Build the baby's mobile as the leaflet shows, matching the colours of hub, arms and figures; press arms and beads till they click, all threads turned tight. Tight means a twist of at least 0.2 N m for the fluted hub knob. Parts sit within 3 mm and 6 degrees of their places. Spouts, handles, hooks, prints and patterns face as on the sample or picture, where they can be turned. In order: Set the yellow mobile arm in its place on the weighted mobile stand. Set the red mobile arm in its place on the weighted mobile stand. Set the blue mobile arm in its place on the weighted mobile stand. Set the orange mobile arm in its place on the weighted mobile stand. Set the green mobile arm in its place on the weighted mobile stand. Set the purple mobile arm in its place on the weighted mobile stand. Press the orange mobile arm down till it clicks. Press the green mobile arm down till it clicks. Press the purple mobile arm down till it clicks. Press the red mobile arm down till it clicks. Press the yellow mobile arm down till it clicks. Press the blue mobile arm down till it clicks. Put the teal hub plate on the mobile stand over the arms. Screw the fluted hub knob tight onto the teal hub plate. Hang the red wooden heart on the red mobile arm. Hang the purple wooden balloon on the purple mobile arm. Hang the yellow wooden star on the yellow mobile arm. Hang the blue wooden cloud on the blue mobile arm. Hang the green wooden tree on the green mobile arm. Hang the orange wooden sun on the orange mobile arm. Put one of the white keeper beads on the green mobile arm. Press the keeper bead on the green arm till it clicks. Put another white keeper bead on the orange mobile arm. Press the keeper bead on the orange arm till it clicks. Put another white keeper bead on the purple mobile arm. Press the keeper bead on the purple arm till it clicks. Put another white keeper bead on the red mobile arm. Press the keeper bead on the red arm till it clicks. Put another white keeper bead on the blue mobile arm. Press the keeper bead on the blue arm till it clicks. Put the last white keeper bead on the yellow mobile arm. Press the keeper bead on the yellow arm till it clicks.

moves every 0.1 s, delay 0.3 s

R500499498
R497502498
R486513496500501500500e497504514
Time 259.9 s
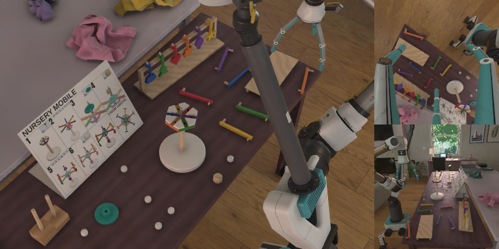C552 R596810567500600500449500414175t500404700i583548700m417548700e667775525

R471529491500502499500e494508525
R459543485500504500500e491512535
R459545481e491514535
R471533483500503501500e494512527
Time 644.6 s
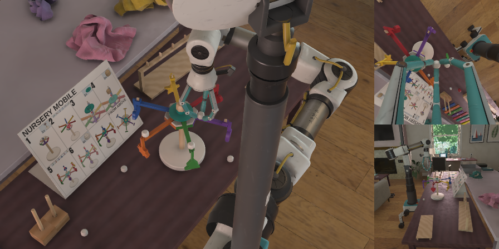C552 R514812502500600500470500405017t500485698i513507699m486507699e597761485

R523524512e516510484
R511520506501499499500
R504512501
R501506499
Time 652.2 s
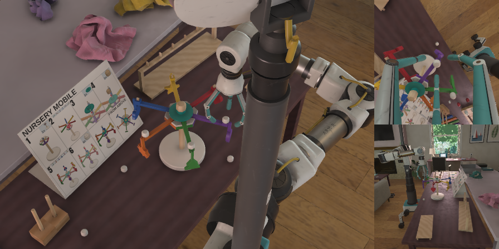C552 R533827512498600501478500402063t500463700i533519700m467519700e612768472

R549523496505480510500t500501500i498499500m501499500e536515439
R532545497505480509500t500510498i489494498m511493497e525521450
R516558498505482508500t500490503i511506504m488506504e515525462
R505566499505483507500e509523472
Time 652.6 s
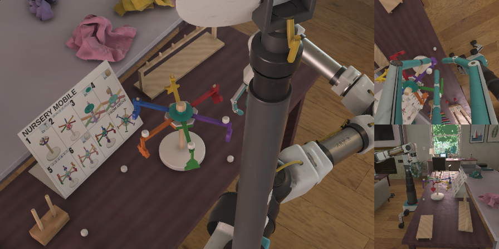C552 R550821511490599502495502400020t500482696i514508695m487508696e624768457

R501568499505484507500t500492502e504525478
R496567500506485507500e501525483
R491566501506485507500e497528489
R481562503506486507500e492530498
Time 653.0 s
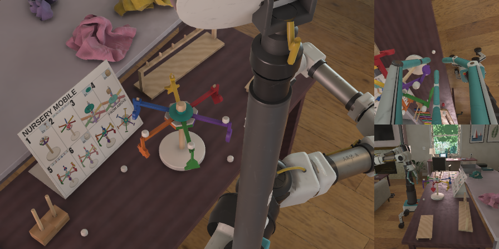C552 R556838511481598504514507401036t500474699i521512699m479512699e630775442

R473558505506487507500e489528506
R471551505505490505500e487525511
R474545504504493503500e487520513
R481534503e489516511
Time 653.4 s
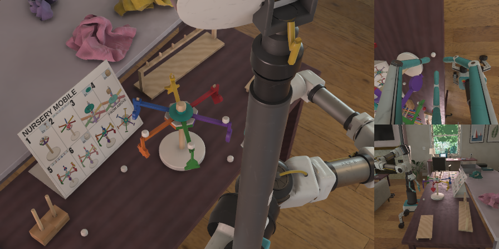C552 R553860511472596506530515406041t500473699i523513699m476513700e630784438

R488525501
R494513500
hold
hold
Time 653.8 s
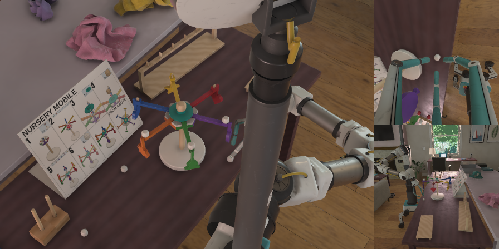C552 R543878514466594507539521410041t500473699i523513699m476513700e626791442

hold
R498505501
R496511502
R494517503
R493519502e491511507
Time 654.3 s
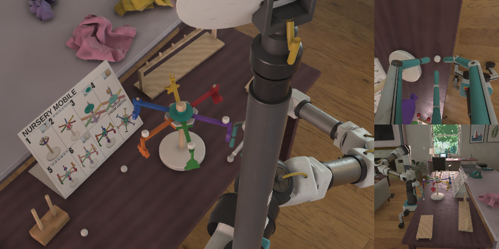C552 R543880514466594508539521410041t500473699i523513699m476513700e625792443

R493518502
R494515501
R496509500
R498504499
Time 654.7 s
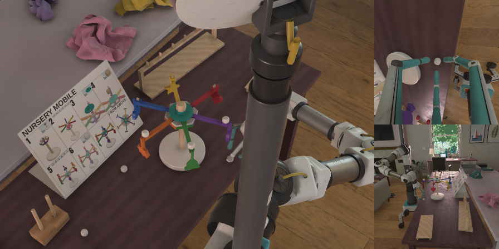C552 R541885515466594507539521410041t500473699i523513699m476513700e623794445

hold
Rt500503500i499500501m503499500
Rt500508500i494497501m508496500
Rt500512500i491495501m511494500
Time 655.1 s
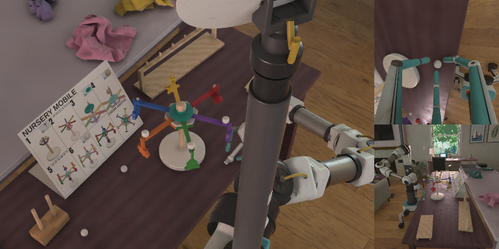C552 R540889515466594508538521410041t500473699i523513699m476513700e622796446

Rt500506500i496498501m505497500
Rt500505499i495497499m506497498
Rt500508497i490494496m511494496
Ri489494496
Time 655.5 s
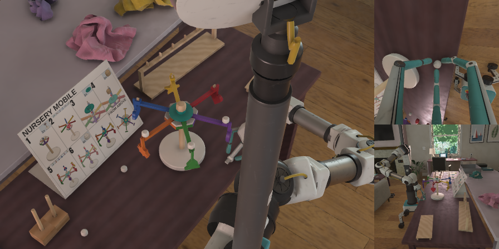C552 R540890515467594508539521410025t500481699i517509699m483510700e622796446

Rt500507498
hold
hold
R502492499
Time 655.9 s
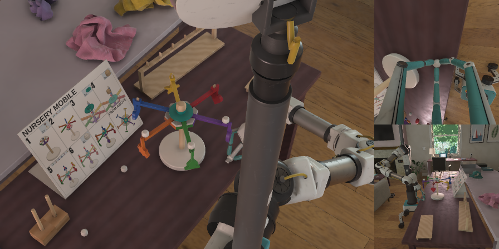C552 R540890515466594508539521410016t500486698i513507699m488507698e622796446

R505484498
R509473498500499500500e507491495
R513464498e509489492
R517454502500497500500e510485493
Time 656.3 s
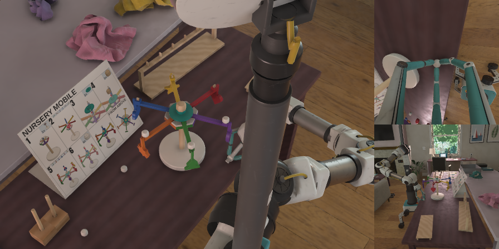C552 R540889515466594508538521410016t500486698i513507699m488507698e622796446

R519447506500495500500e509483496
R521442510500493499500e507482500
R521440513500492499500e505481504
R516439516500491499500e501482511
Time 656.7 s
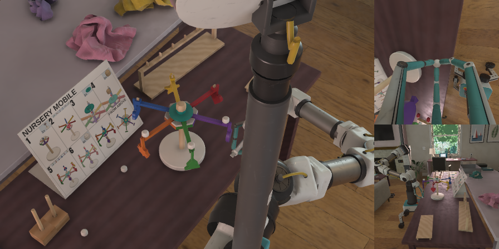C552 R544879515466594507540521411016t500486698i513507699m488507699e625792443

R509439519500491500500e497481519
R497441524500491500500e491482529
R487444527500491500500e485482537
R475449530500491499500e478482545
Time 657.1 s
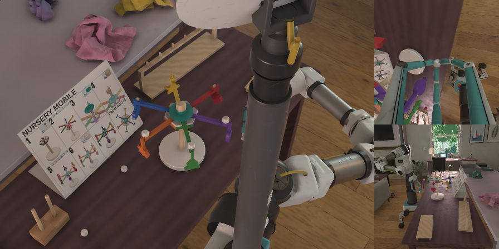C552 R550862518466594505546521414016t500486698i513507699m488507699e628785443

R467453532500491499500e473480549
R461456532500491500500e468479551
R460458533500492500500e465480549
R459459532500492500500
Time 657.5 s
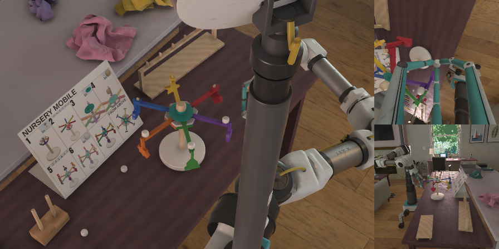C552 R549840528466594501556521420016t500486698i513507699m488507699e624779453

R460461531500493500500
R464472527500493500500t500505499m510496497
R470485523501494500500
R481499514
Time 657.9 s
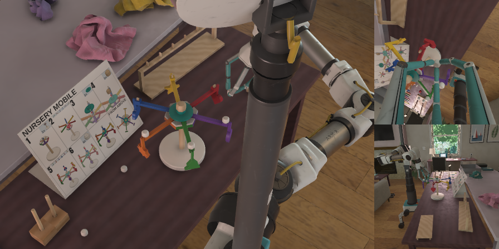C552 R536826539466594497564521426016t500486698i513507699m488507699e613772470

R491507507
R497508501
hold
R500501498
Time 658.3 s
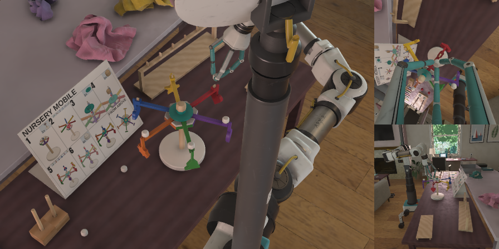C552 R525820548467594494569520431016t500486699i513507699m488507699e603765481

hold
R501499498500500501500
hold
hold
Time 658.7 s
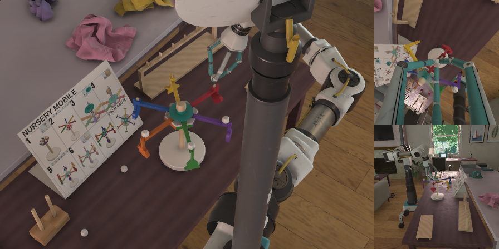C552 R524822549467594495570521431016t500486699i513507699m488507699e602765481

hold
hold
hold
hold
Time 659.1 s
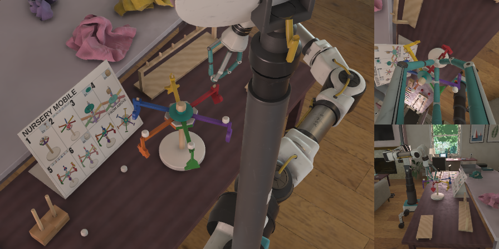C552 R524822549466594495569521431016t500486699i513507699m488507699e603765481

hold
R501506497
R501513497500500499500
R502518497
R501518497t500506498i490496497m508495497e499505500
R501515498e500505499
R500511498
R501507498
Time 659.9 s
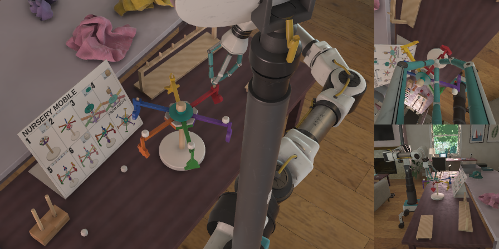C552 R525826548467594494570521431016t500486699i513507699m488507699e603765481

Rt500504499i493496498m505498499
hold
hold
R500497498
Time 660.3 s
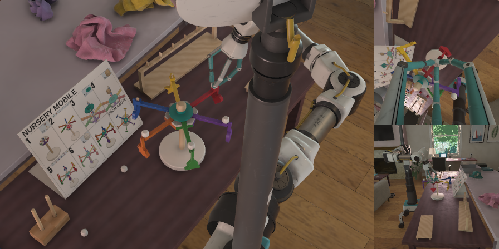C552 R525830548466594495570521431012t500487698i512507698m490505698e603766480

R500492498
R499487498i494495498
R499482498
R499482498t500502500i495497498m503498499
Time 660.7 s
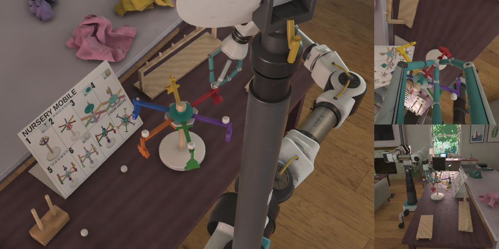C552 R525830548466594495569521431013t500487698i512507699m490506698e603767480

R500485498t500495502i504503502m494503502
R500489498m494503503
Rt500496502
R500496498m498501501
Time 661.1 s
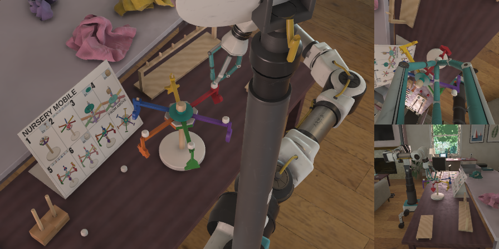C552 R525826548467594495570521431002t500492697i506503697m495503697e603766481

hold
hold
Rt500496500i504503501m496502500
Rt500490500i509505501m491505500
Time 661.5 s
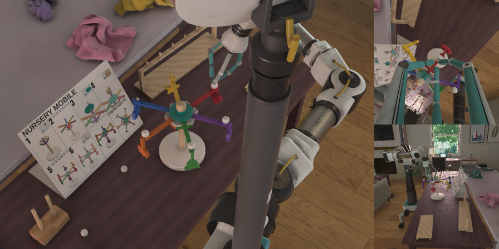C552 R525823548467594494570521431013t500487700i511506699m489507700e603766481

Rt500485500i513508500m487507500
Rt500484500i515508500m485509500
Rt500483500i515509500m485509500
Rt500485500i514508500m487508500
Ri509505500
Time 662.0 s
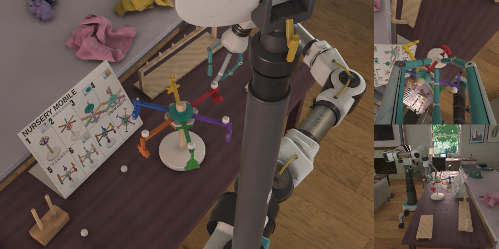C552 R525823548467594494570521431033t500476700i520511700m480511700e603766481

hold
Rm498501500
hold
R500501498501500498500
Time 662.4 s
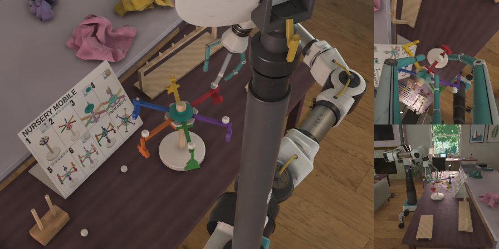C552 R525823548467594494570521431072t500457700i537521700m464521700e603766481

R499509498501500494500
R496520498502500487500
R493534498504500478500
R492547498505500474500
R493558498504500478500
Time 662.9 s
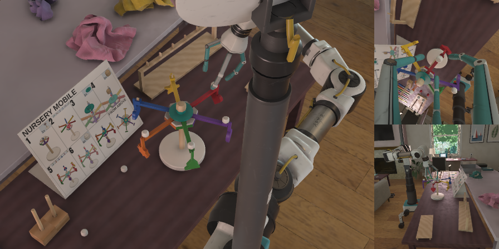C552 R525824548469595495570520431075t500456700i538522700m462522700e602765481

R496565498503500486500
R500566498
R501560498501500498500
R501549498
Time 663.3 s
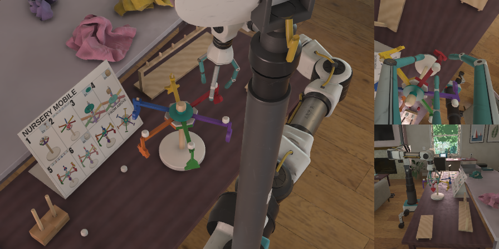C552 R524839549494600499573504432075t500456700i538522700m462522700e594761487

R500537498
R500528497
R499522497
R497518495
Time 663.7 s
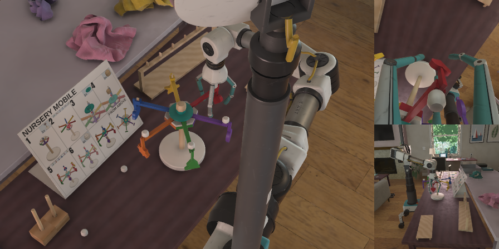C552 R524861549500600500573500432075t500456700i538522700m462522700e588760491

R498517494
R498516494
hold
hold
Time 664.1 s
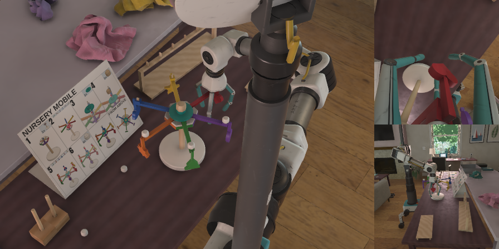C552 R523868548499600500573501432075t500456700i538522700m462522700e585761492

R501516497
hold
hold
R503511499
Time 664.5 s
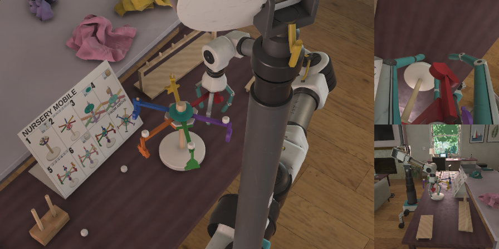C552 R523868548496600498573502431075t500456700i538522700m462522700e585761492

R505504501
R505493501
R504481500
R502464499
R501447498
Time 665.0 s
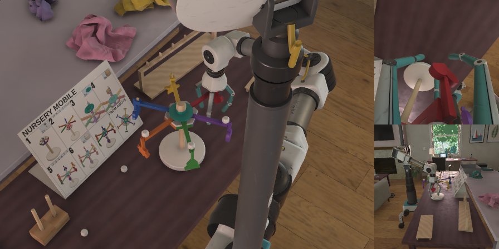C552 R523868548497600499573501432075t500456700i538522700m462522700e585761492

R500436497
R501431497
R500429498
R500430498t500502500i498499500m502499500
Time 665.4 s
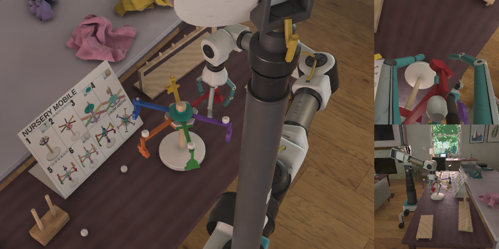C552 R524861549499600500573500432075t500456700i538522700m462522700e588760490

R491435493500500499500t500508500i493496500m506496500
R481442487t500512500i489494500m510494500
R466454479500499498500t500512500i489494500m511494500
R454465472t500504499i496498499m504498499
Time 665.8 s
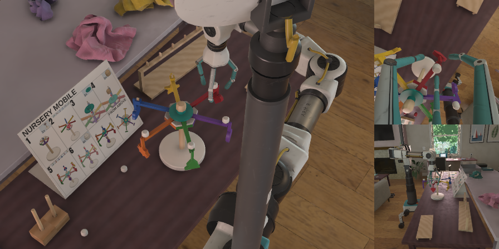C552 R524838549499600500573501432075t500456700i538522700m462522700e592759488

R446477468500499498500t500517496i480488494m520488494
R442485465t500503500i497498500m503498500
R441492464500499499500t500512497i485491496m515491496
R441496464500499499500t500494502i508505503m493504503
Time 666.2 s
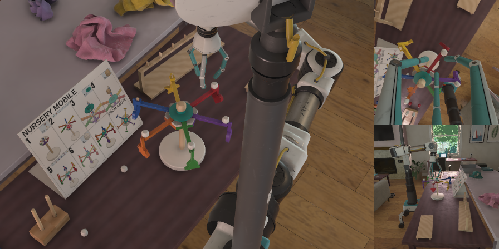C552 R515819543501600501574500432048t500469700i526515700m473516700e587757491

R441499464500498499500
R441500464
R441504464501499499500
R442510464501499499500m499501500
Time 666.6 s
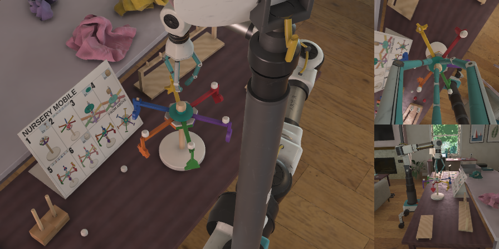C552 R495815532502600501574499433023t500480697i514508697m485508697e574754496

R445520466501499499500
R449530469500499499500
R456542473500499499500
R463550477500499499500
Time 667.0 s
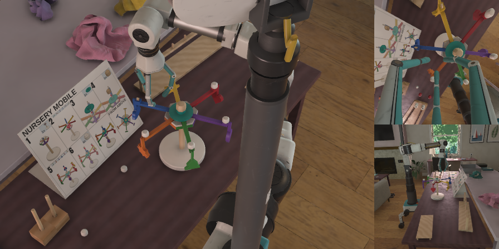C552 R477816522504600501575498434041t500473699i524514700m477513700e558752500

R471556482
R477560485501498500500
R480563487501498500500e469493497
R481564487e466496497
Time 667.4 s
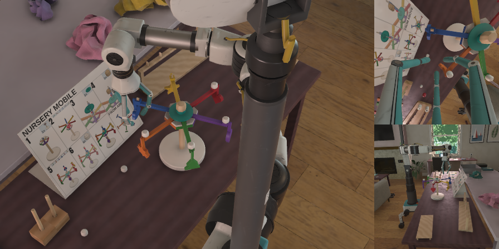C552 R458830512506600502576496435042t500473699i524514700m476514699e543755502

R482563489501499499500
R485565489
R488559492
R493553494
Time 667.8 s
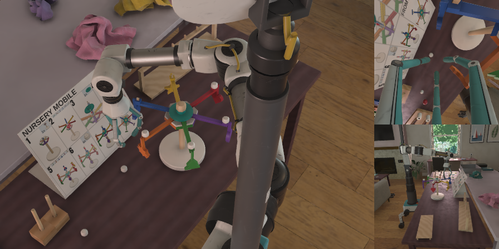C552 R451848508507600502577496437042t500473699i524514700m476514699e532756501

R498541496
R501529498
R501516499
R501507499
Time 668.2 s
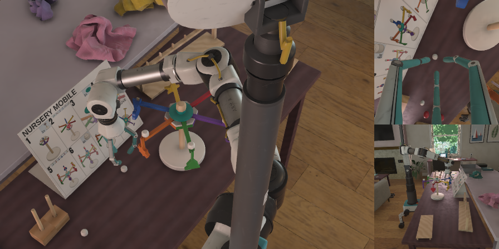C552 R446870505509600503577495437042t500473699i524514700m476514699e522764499

hold
hold
hold
R500505500
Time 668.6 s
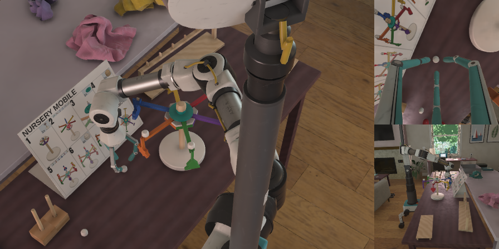C552 R446880505508600503577495437042t500473699i524514700m476514699e521768499

R500511500
R500518500501500500500
R501520500
R501520500
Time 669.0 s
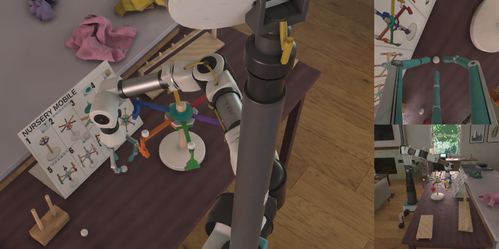C552 R446881505508600503577496437042t500473699i524514700m476514699e520769498

R502516499
R501509499
R501504499
hold
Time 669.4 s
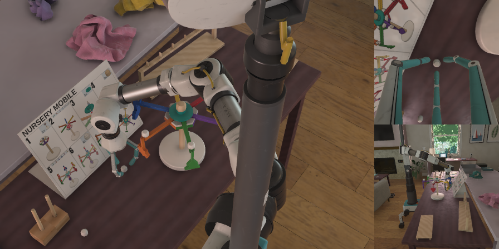C552 R446888505508600503577496437042t500473699i524514700m476514699e519772498

Rt500503500i497498500m502499500
Rt500508500i492496500m507496500
Rt500512500i489494500m510494500
Rt500506500i495497500m506497500
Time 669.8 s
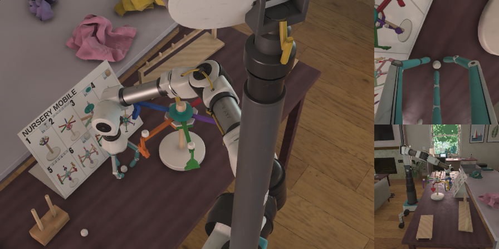C552 R446890506508600504577496437041t500473699i524514700m476514699e518774497

Rt500505499i494496498m506496498
Rt500509497i489493496m511494496
hold
hold
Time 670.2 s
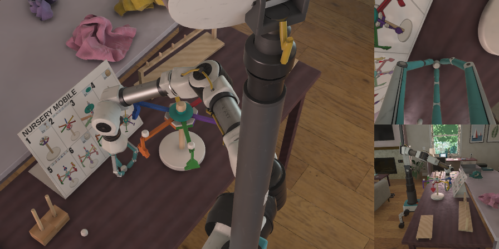C552 R446890505508600504577496437021t500484700i514509700m485509700e518774497

Rt500507498
hold
R501498500
hold
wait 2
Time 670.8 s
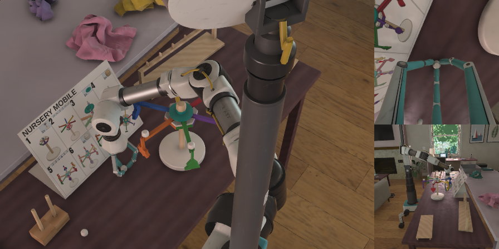C552 R446890505508600504577496437017t500485699i513508699m487508699e518774497

R499491498
R499482498
R499469499e504484503
R500458501
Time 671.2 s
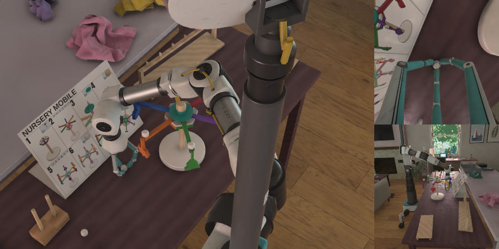C552 R446890506508600504577496437017t500485699i513508699m487508699e518774497

R503447507
R507441512500501499500
R510437517
R511436519
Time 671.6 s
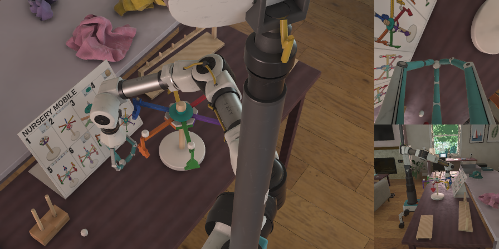C552 R446880506508600504577496437017t500485699i513508699m487508699e520769498

R512435520500501500500
R513435521500502500500
R513435521
R512435521500502499500
